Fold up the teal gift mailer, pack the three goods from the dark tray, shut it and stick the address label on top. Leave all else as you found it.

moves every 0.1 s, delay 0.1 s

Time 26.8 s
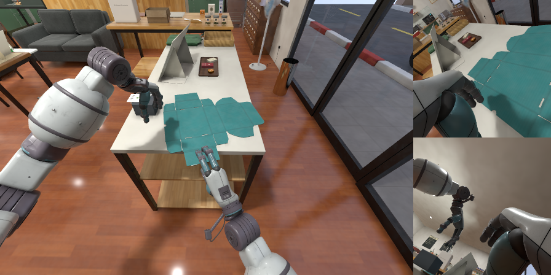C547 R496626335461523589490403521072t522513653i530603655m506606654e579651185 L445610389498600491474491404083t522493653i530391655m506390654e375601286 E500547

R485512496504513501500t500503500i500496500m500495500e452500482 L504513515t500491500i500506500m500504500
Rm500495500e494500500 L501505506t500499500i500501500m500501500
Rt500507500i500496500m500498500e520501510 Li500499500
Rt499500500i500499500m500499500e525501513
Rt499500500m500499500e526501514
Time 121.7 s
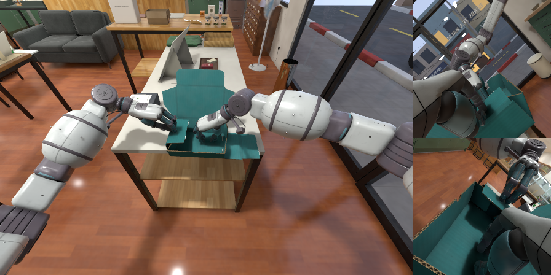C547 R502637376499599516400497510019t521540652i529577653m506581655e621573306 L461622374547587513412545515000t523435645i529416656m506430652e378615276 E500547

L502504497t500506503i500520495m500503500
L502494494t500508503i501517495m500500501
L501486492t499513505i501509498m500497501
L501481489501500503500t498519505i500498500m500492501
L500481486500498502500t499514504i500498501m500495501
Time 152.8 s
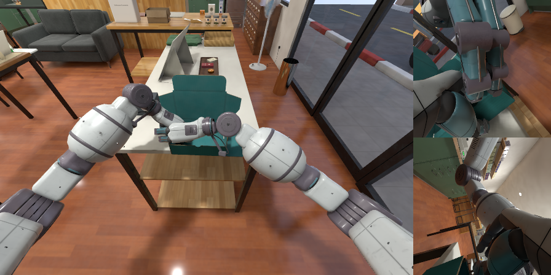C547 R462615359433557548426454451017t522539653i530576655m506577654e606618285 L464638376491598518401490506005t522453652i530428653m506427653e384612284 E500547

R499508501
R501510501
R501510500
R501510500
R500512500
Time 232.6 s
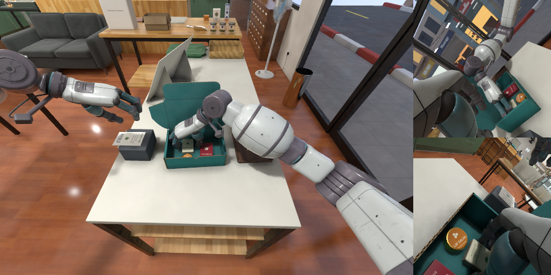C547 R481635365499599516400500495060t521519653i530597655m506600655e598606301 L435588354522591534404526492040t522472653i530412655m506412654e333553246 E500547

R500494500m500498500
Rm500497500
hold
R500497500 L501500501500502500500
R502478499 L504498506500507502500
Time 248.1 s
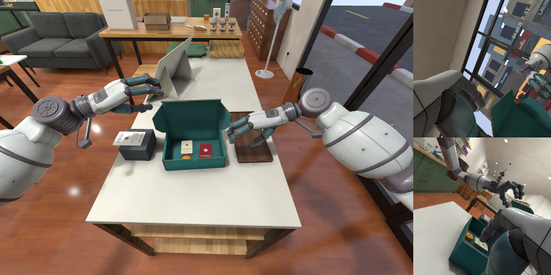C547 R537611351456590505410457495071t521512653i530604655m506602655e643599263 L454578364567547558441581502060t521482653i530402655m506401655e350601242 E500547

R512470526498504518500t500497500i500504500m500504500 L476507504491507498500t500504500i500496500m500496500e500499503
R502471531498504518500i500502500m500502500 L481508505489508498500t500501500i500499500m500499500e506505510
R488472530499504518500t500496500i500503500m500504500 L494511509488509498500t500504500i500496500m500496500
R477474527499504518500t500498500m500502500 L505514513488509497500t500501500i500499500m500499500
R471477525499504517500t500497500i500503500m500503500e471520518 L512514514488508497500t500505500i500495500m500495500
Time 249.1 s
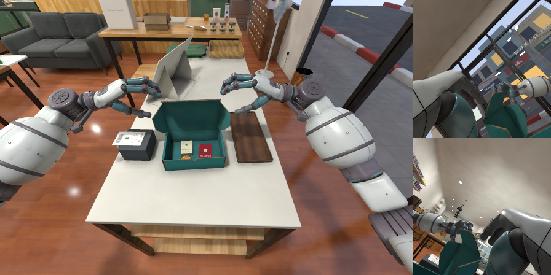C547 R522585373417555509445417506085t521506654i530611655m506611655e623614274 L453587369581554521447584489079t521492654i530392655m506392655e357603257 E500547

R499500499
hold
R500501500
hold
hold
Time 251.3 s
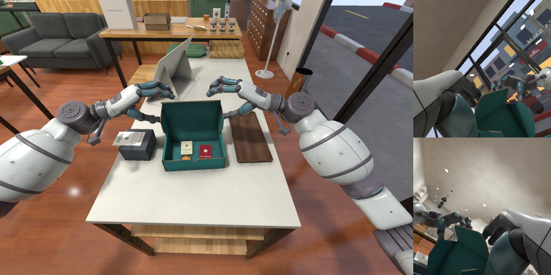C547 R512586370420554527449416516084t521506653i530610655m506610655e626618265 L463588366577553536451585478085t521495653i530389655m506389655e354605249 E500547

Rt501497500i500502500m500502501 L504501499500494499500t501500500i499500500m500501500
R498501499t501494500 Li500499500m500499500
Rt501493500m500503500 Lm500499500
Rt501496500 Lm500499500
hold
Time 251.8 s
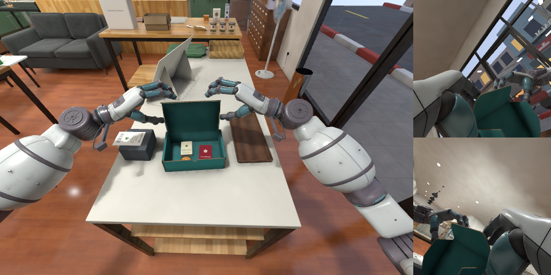C547 R511586370422552533452415520084t521506653i530610655m506610655e627618262 L464588366573553543454585474084t521494653i530390655m506390655e353604246 E500547

hold
R500500500500501500500 Lt502500500
Rt501500500
R500501498501498500500t501502500i500499500m500498500 L500501498501503499500t501500500i500502500m500502500
R500504492503490500500t501501500i500501500m500499500 L500504492503510499500t500497500i500501500m500501500
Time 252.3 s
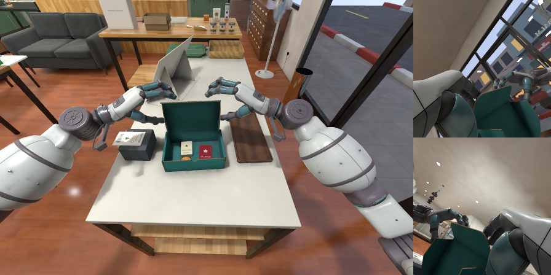C547 R511586370422553534452415520086t521504653i530610655m506610655e628618262 L464589366574553542454585474084t521494653i530390655m506390655e353604246 E500547

R501507487504485501500t501508501i500496500m500498500 L499507486505515500500t500493500i500503500m500502500e512515503
R501508483506487500500t501509501i500495500m500497500 L500510483506513501500
R501511481508491499500t501505500i500497500m500498500e494509492 L500511481508509502500t501494500i500504500m500503500
R501513477510493499500t501503500i500498500m500498500e496510486 L502514478510506502500t501495500i500504500m500504500
R501515477511495500500t501503500i500498500m500497500e495513482 L502516477511505502500t501496500i500505500
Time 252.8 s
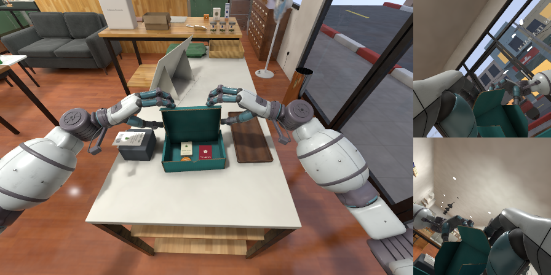C547 R511590362417551524449414503076t521510654i530606655m506607655e623623260 L464592358580550533450586491075t520488653i530393655m506392655e358611245 E500547

R501518478512497500500t501504500i500497500e494515479 L502519478511504502500t501496500i500505500m500503500
R500519480512498500500i500497500m500497500e494515478 L501520481511502501500t502496500i500506500m500503500
R500519482511499500500t501504500i500496500m500497500 L502521483511501501500t502496500m500503500
R500520484510499501500t501504500i500496500m500497500 L502521485511500501500i500506500m500503500
R500519487509500501500t501504500i500496500m500497500 L501519488510499501500i500505500
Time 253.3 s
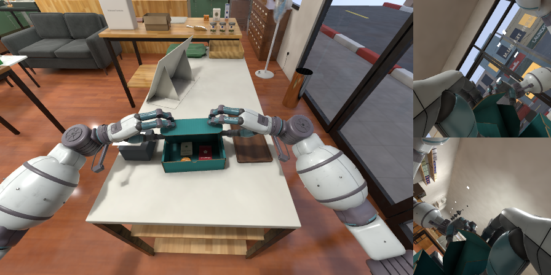C547 R512598352416545530448416483069t520514653i530603655m506603655e620630250 L465601348580545539447584511067t520484653i530396655m506398655e362619235 E500547

R501517490507501498500t501502500i500498500 L499518491506499503500t501499500i500503500
R504512495501501492500t500499500i500500499m500500499 L496513495499499508500t500501500i500499500m500501500
R507508498495501486500i500501500m500499500 L493508497493499513500i500498500e468464504
R509505498492502483500t500499500m500501500 L491506497490498516500i500498500m500500499e460451508
R510507497490502483500m500499500 L490508496488498516500m500501500e462448509
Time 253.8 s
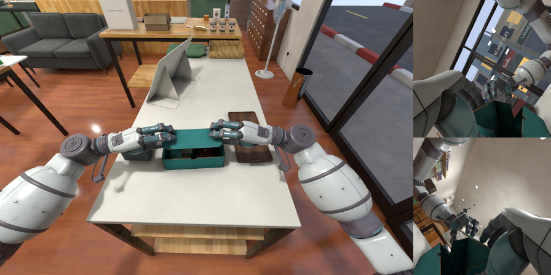C547 R514606348421551534441423478067t520515653i530602654m506603654e623630245 L464608344575551543439578515067t521484653i530396655m506396655e358617230 E500547

R510511494489503484500m500499500 L491512493487497515500i500499500m500501500e467451508
R509515493488504485500t500497500i500502500m500501500 L492516493486496514500t500502500i500497500m500501500
R506519493488503486500t500494500i500505500m500504500 L495519493486496513500t500507500i500494500m500497500
R504519496489502488500t500495500m500505500e515478510 L496519495487497511500t500508501
R502520497489502491500e509484510 L498520497488498508500i500498500
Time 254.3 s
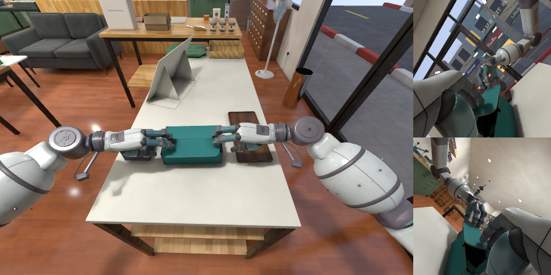C547 R519613345441576525420440495072t520512653i530605655m506606655e639613250 L459615340556576532420560495073t521486653i530393655m506393655e343593235 E500547

R500513498491501493500 L499513499490499506500t501503500i500501500m500500499
R500490500495500495500 L500491501494499505500
R500468503498500496500m500499500 L499469503498499504500t501499500m500499500
R500460507500501497500m500498500 L500460506501500503500t500498500m500501500
R499462509501500498500t501501500i500499500 L500462509501500502500t500493500i499504500m500503500e498485514
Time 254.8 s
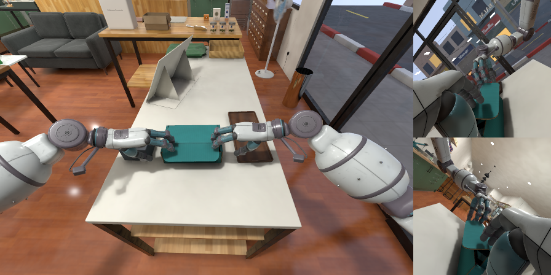C547 R520615343450585516414449504078t520510653i530607655m506609655e642605256 L458617339547585522415551486081t521492653i530391655m506390654e340585239 E500547

R499463513501500498500i500500499m500499500 L499463512500500502500t500492500i499505500m500504500
R505464514t501508500i500496500m500498500 L492464512500500502500t500501500i500499500m500501500
R521472511500500499500t501499500i500500499m500499500 L477472507t500501500i500501500m500502500
R532481506t500501500i500497500m500496500 L468481502i500499500m499500500
R525490502t500503499i500497500m500498499 L476491499t500493500i500505500m500502500
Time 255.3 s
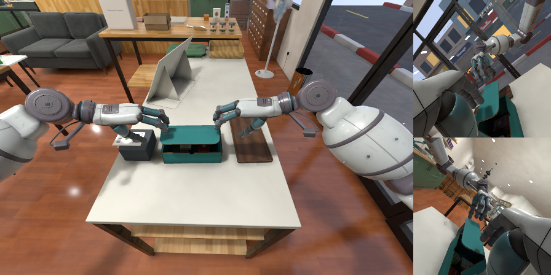C547 R523595349454587517412453504072t521514654i530605654m506607655e643598265 L454597344544587523413547486074t521488653i530394655m506393654e339578244 E500547

R511497500t500510499i500494500m500497499 L489497499t500499500i500501500m500502500
R502501501t500499500i500499500m500498500 Lt500499500m500501500
Rt500497500 Lt500492500i500505500m500504500
Lt500501500i500502500m500502500
Lm500502500
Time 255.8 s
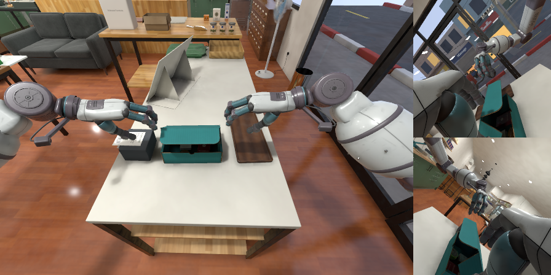C547 R530593350454587517412453504067t521515653i530602654m506603654e645596263 L447595344544587523413547486067t521484653i530397655m506395654e337575241 E500547

R499499506499500498500 L503499500499498501500
R494497525497500494500 L511499501497492502500
R488495545495500490500m500499500e474487553 L519498501495487503500
R486495555493500488500 L523497502495484503500
R484496555493500487500i500499500 L524496501495483503500m500501500
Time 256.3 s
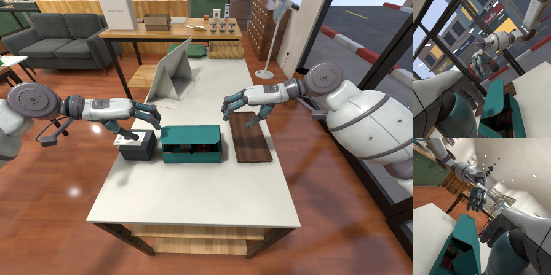C547 R528592360461591514409460505068t521514653i530602654m506602655e640594275 L451594345539589523413544476068t521486653i530398655m506397654e337573244 E500547

R478502548493500487500 L524495500495483502500e503495515
R471511542494500486500t500501500 L524495499495484502500
R464519537494500486500 L524495500495484502500
R460524534494500486500 L525495501495483503500
R459527531494500487500e449485537 L525495502495483503500
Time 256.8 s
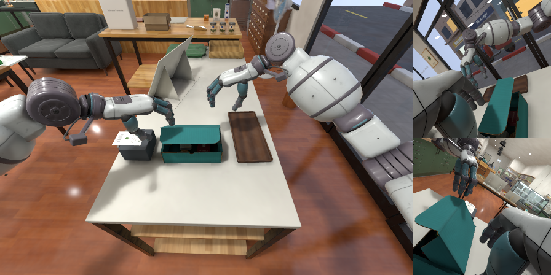C547 R516595383482598500402482509067t521514653i530601654m506602655e617585303 L463592345527593523422536448067t521486653i530398655m506398654e339573252 E500547

R460529526495500488500 L524496502495483503500t500499500i500501500
R461534515497500492500 L524498503495483503500
R463540503499500495500 L524500504495484503500
R469541496 L525501506495484503500
R476537493 L525502507495484503500
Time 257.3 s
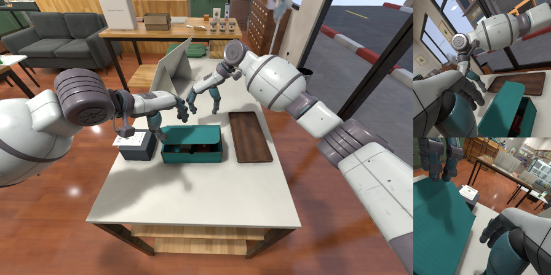C547 R497612393500600490400501509067t521514653i530601654m506602655e593583317 L475592346516597519440525424066t521485653i530399655m506398654e353584270 E500547

R485532491 L525504507495483504500
R491525490e501512494 L525505507495484504500
R496517492 L525510508495487503500
R499510494 L522515508498490502500
L513516503506494499500
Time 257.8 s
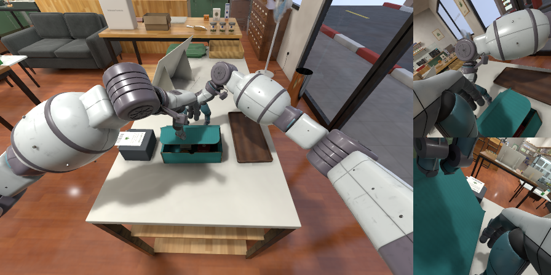C547 R489626390501600491400501509067t521514653i530601654m506602655e590590314 L486594349507599514460515410066t521485653i530399655m506398654e372592290 E500547

L503512498514498496500e491514481
L497508495515500495500
L497507496513500496500
R500500500 L499508498511501496500
L499509500511501496500
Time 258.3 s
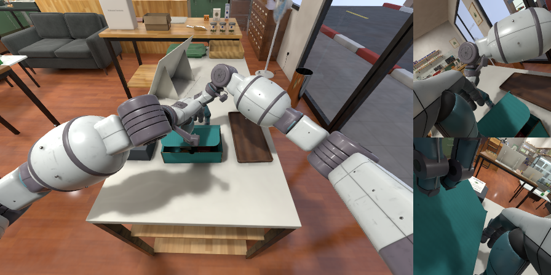C547 R489627389500600492400501509067t521514653i530601654m506602655e591591314 L490599350511595530468532411066t521485653i530399655m506398654e372599284 E500547

L498510502511500496500
L498510503511500497500
L498510505508500498500
L499510507505500498500
Rt501500501 L500510509
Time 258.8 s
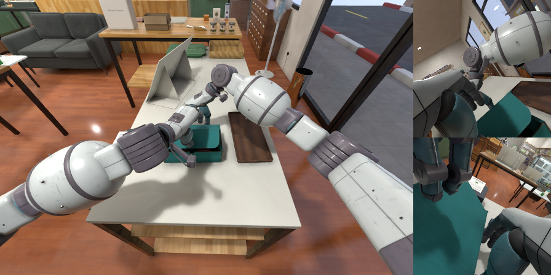C547 R489627389500600492400501509067t521514653i530601654m506602655e591591314 L490603352516587546471548418067t522486653i530399655m506398654e368605274 E500547

L500510510
L500509510
Rt502500500 L500510509500500500500e499499500
Ri500500501 L500512507497500501500t500497500e500497503
L500514504494501502500
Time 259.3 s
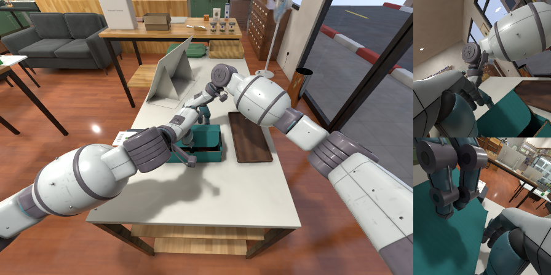C547 R489627389500600492400501509067t520514654i530601654m506602655e591591314 L490608356517587547471550418068t521487653i530399655m506398654e368606272 E500547

Rt502501500 L501515502494501503500
L501514502495500502500t500496499
L500514501496500502500
Rt503501500 L500512500497500501500t499495500
Ri501500499 L500508500t499495500
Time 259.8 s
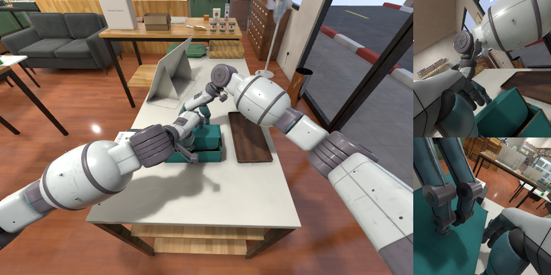C547 R489627389500600492400501509067t521514653i530602655m506602655e590591314 L490615356514591538469540414068t522487653i530399655m506398654e369606275 E500547

L500504501
Lt500495500
hold
Ri500499500 L500502501499500501500
L500503502495500502500
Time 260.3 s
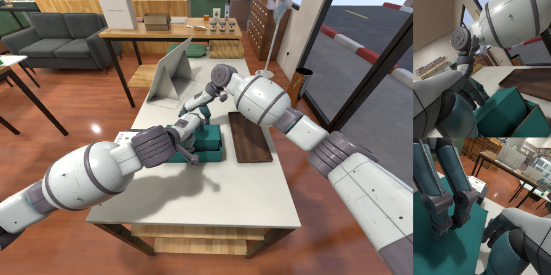C547 R489627389500600492400501509067t521515653i530602654m506602655e591591314 L490616356513592537469539413067t521486653i530399655m506398654e370606274 E500547

L501504503491500503500t500495501i500499500
L501503503490501504500
Rt503500500 L502503501490501504500t499496501
L501503500490500504500t499497500
L501505499489500504500t499498500i501498500m500498500e508492516
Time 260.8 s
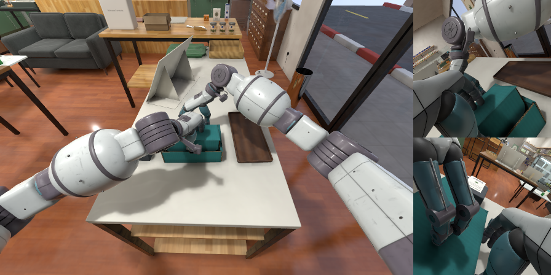C547 R489627389500600492400501509067t521514653i530601654m506602655e590590314 L491617356508597522467524409069t522486654i529397655m506398654e373604281 E500547

L502506499488500504500e509491517
Ri500500501 L502507499487500504500t499498500i501498500m500497501
L502507499488501504500t499498499m500497500
Rt503501500 L502506499489501504500t499500499i501497500m500496500
L502505499490501504500t499501499
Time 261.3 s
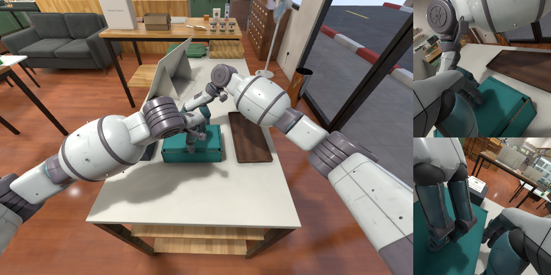C547 R489627389500600492400501509067t521514653i530601655m506602655e590591314 L491619355503600506467507406073t521488654i530394655m505395654e377600288 E500547

R500498500t501503500i500498500m500498500 L501503498491501504500m501497501
R502487504t500504500i500498499 L499491498494500502500t500503500i500499500
R504472508t500511499i500493499m500496499 L494479497
R507457508t501521497i500487498m500493498 L478471493i499501500m500501500
R509453504t501520497i500487498m500492499 L464470488m500502499
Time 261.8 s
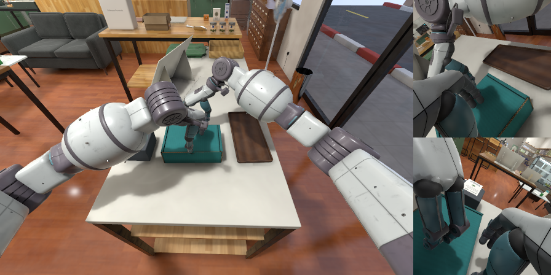C547 R490620391500600492400501509055t522522653i530596654m506598654e590588315 L489615353498600495467495406078t521490653i530392655m506391655e380597292 E500547

R507465502t499496501i500501501m500500501 L459473487e465478482
R503482501t499489502i500505501m500500501 L465478489i500501500e470480484
Rt499489502i500505501m500500501 L480488495
hold
R501501501 L500500501
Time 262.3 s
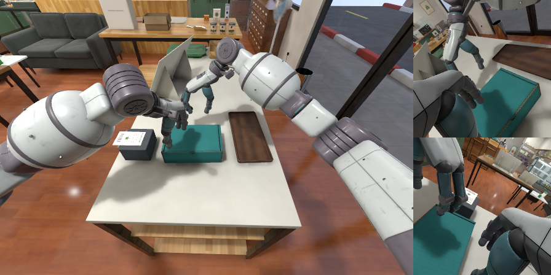C547 R493607392500600492400501509050t522523653i530593654m506594654e592582318 L474604349499600495466495406077t521491653i530393655m506393654e366589286 E500547

R501500500
hold
hold
L499501500
R500501500
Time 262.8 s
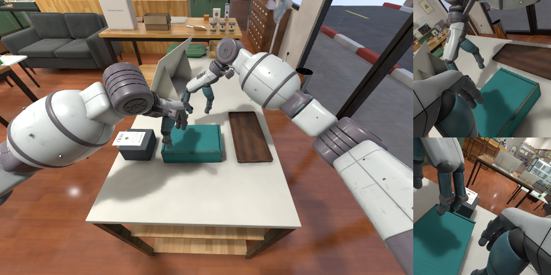C547 R493607392500600492400501509050t521523653i530593654m506594655e592582318 L474604349498600495467494406077t521491653i530393655m506393654e366588286 E500547

hold
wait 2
Lt501501500i500499500m500502500
Lt501506501i498493501m500517495
Lt500514500i495484500m501543473
Lt500519499i493485499m502547452
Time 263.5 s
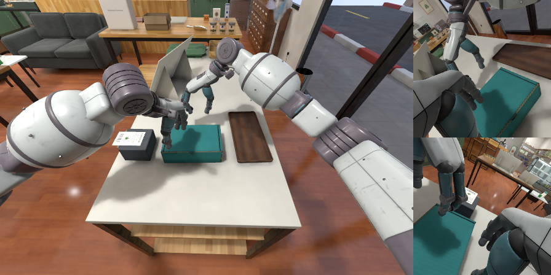C547 R493607391500600492400501509050t521523653i530593654m506594655e592582318 L474604349498600495467494406078t521495654i528388655m506405651e366588285 E500547

Lt500515499i494487498m501531449
Lt500510498i496492498m501510472
Li499496499m501504490
Lt500501500m500500495
Rt500502500 Lt500496501m500500495
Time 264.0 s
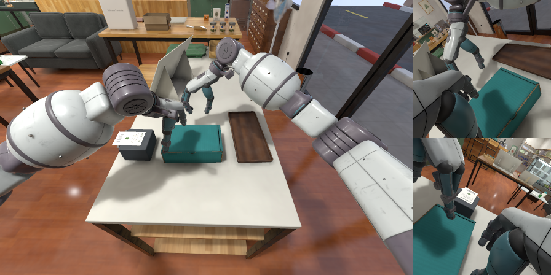C547 R493607391500600492400501509050t521523653i530593654m506594655e592582318 L474604349498600495467494406085t521514651i521371653m508447597e366588285 E500547

R509497499t500504500i500497500m500496500e509496498 L489500501502505498500i500503501
R525494497501499500500i500499500m500499500 L471499504504512495500t500494502
R537491495503497500500t500510498i500494499m500497499 L458498505506516493500t500489503i500509503m500500497
R539491493503496500500t500502500i500498500m500498500 L454498505507517492500t500497500i500502500m501500500
R537491489502497500500t500503500i500495500m500494500 L455499506507517492500t500499499i500503500m500500501
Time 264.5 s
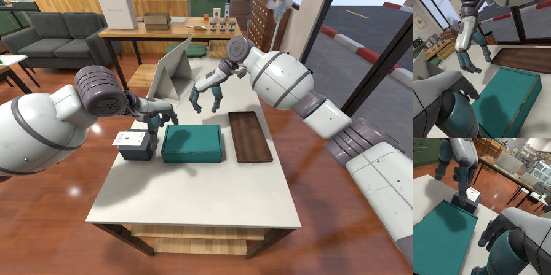C547 R503605390500600495400501506039t522530652i530589654m506591654e599581315 L462604350504600501451503413072t521504655i522377655m508446591e355585274 E500547

R534493482502497500500t500504501i500494501m500492501 L455499508507518491500t500501499i500503500
R532495476502497500500t500509500i500491500m500490500 L455500508507518491500t500496499i500506500
R532495474502497500500t500510500i500490500m500489500e535500478 L454499508507517491500i500506500
R526496478501498500500t500501500i500497500m500499500e529498481 L454499507507517491500t500493500i500507500
R517497485501498500500t500507498i500494499m500497499 L454499508507517492500t500494500i500505500
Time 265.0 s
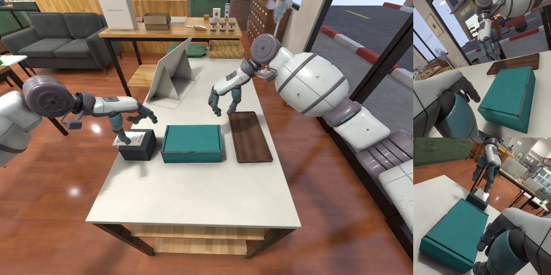C547 R521601380500600500400500501019t522539653i530578655m506578655e616582306 L440603354521597509429521433065t522500653i522384655m508446593e338573249 E500547

R508500493t500499500i500499500m500498500 L454500509507517492500t500492500i500507500
R503500498t500502501i500496500m500495500 L454501509506517492500t500491500
Rm500496500 L455500509506518492500t500490500i500507500e502509498
Rt500503500 L455500508507518492500t500495500i500506500
Rt501509497i500494498m500496499 L456501508507518492500t500495500i500508500
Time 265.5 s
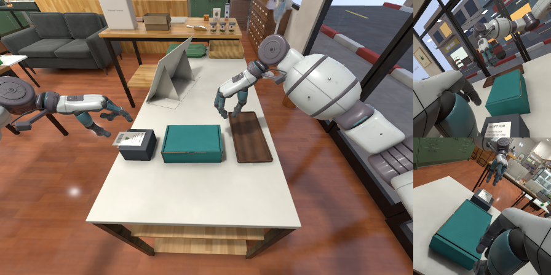C547 R524601377500600500400500500013t522541653i530574654m506574654e621581302 L417602359538592513417540462047t522488653i522394655m508446593e335571241 E500547

Rt500502500i500499500m499500500 L456504508506518492500t500496500i500509500
Rt500504499i500498500m500499500 L456507509506518492500t500493500i500510500
Rt500508498i500496499m500498499 L456510510506517493500t500491500i500510500e517520530
Rt499498501i500501501m500501501 L464510508505515494500t500490500i500505500e516514529
Ri500503501m500502501 L475507505503511496500t500497500i500505500
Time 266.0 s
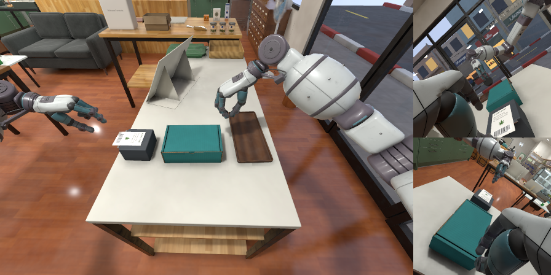C547 R524601377500600500400500500000t522550651i530569653m506571654e621581302 L395605363554583511417555493031t521479653i522408655m508446593e342582249 E500547

L487504502501507499500t500498500
L495502501t500497500
L499500500t500495499i500505499m500500499
Lt501489498i502511498m500500496
Lt500499500i500500501m500499500
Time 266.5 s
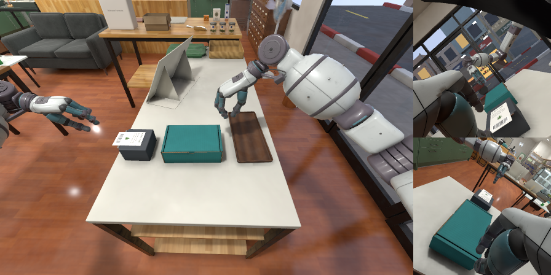C547 R524601377500600500400500500010t521543653i530573655m506573655e621581302 L390606364557582508418557501022t522472653i522413654m508446592e345584256 E500547

Lt500498500i500501500m500500501
R500500501 Lt499504501i499494501
R501500501 L500500501m500500501
hold
hold
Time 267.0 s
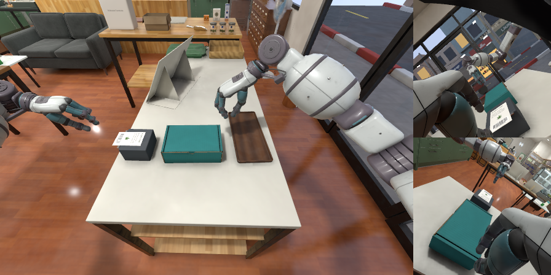C547 R524601377500600500400500500010t521543653i530573655m506573655e621581302 L390606364557582508418557501021t521471653i522413655m508446592e345584256 E500547

hold
L510515500500500494500t500498500i500503500
L520530500500500488500t500497500
L526540500500500485500t501493499i501507499m500500497
L526537501500500486500t500498500i500503500m500500501e517530500
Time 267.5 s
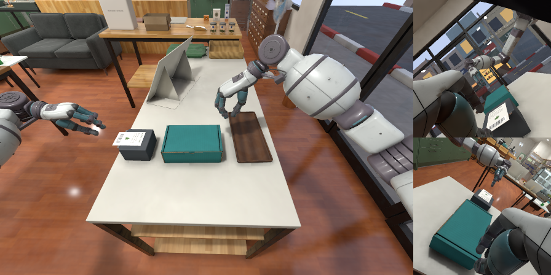C547 R524601377500600500400500500010t521543653i530573655m506573655e621581302 L395613364565575508424565501019t521470653i523414655m508446593e348590256 E500547

L527529500500500491500t500501500i500501500m500500501
R500500500 L528519499t500499500i500502500m500500501
L526509499t500501500i500501500
L522504499t499497500i500504500
L512501500t499497500i500504500m500500501
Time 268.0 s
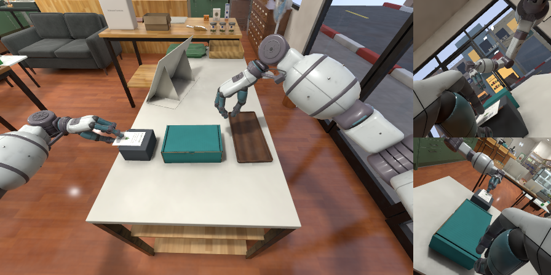C547 R524601377500600500400500500010t521543653i530573655m506573655e621581302 L409624364573568508432573501015t522468653i523418655m508446592e354601256 E500547

L503500500i501505500
L498499500t500497500i500505500
L498499500t500497500i500504500
L498499500t500497500i500504500
L498499500t500496500i500504500
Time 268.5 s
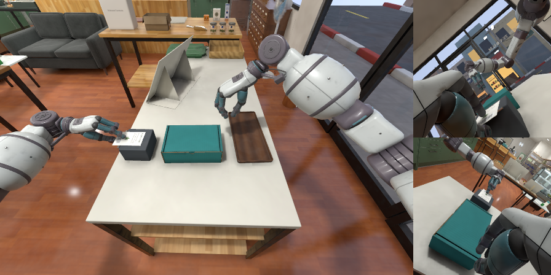C547 R524601377500600500400500500010t521543653i530573655m506573655e621581302 L411624364573568508432573501007t521463653i524425655m508446593e355601255 E500547

L498499500i500504500
L498499500t500497500i500504500
L498499500t500497500i501505500
L498499500t500497500i501505500
Lt500497500i500503500
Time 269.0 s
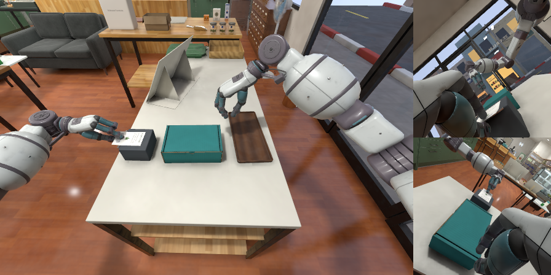C547 R524601377500600500400500500010t521543653i530573655m506573655e621581302 L410623364573568508432573501000t521458653i524430655m508446593e354601255 E500547

Lt500496500i500500499
Lt500496500i500500499
Lt500496500
L501499500t500496500
L500490500t500495500
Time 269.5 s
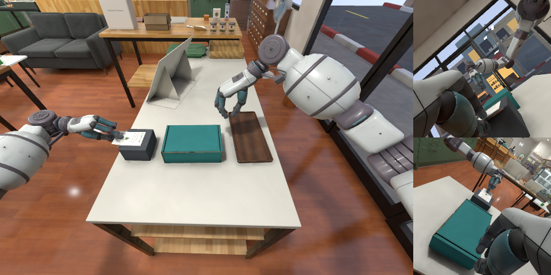C547 R524601377500600500400500500010t521543653i530573655m506573655e621581302 L409623364573568508432573501000t521454653i524429655m508446593e354601255 E500547

L499479500500500501500t500498499i500503499m500500499e493489501
L498464500500500506500t501496498i501507498m500500497e486478500
L499453500500500511500t500495498i501508498m500501496e482469500
L503449500500498514500t501495499m500500496e481466500
L507453500500496514500m500500496e483468498
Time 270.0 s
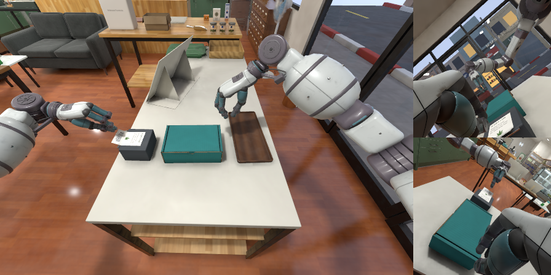C547 R524601377500600500400500500010t521543653i530573655m506573655e621581302 L409607364565575508424565501000t521450652i525434654m508446590e350593255 E500547

L516467501499490511500m500500496e484475490
L524479504499484508500m500500496
L529486504499482507500m500500496
L529487504500481507500m500500496
L531491503499480506500t500498499i500502499m500500496
